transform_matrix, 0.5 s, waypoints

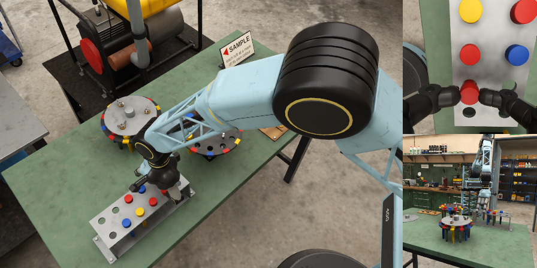R 763 3 131, 0 0 -100, 88 -48 0, 20, tips 0 -23 157, 30 107 170, 0 20 159, -30 109 170. Base. Camera 499 382 1036, 21 -56 -80, -94 -35 0
matrix: 0.484 0.875 0.000 0.763 0.875 -0.484 0.005 0.003 0.004 -0.002 -1.000 0.131; gripper: 0.020; thumb: 0.000 -0.023 0.157; index: 0.030 0.107 0.170; middle: 0.000 0.020 0.159; ring: -0.030 0.109 0.170
base: 0.000 0.000 0.000

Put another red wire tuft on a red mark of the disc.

matrix: 0.302 0.953 0.000 0.761 0.953 -0.302 0.003 -0.001 0.003 -0.001 -1.000 0.242; gripper: 0.005; thumb: 0.000 -0.016 0.154; index: 0.030 0.098 0.175; middle: 0.000 0.008 0.154; ring: -0.030 0.107 0.171
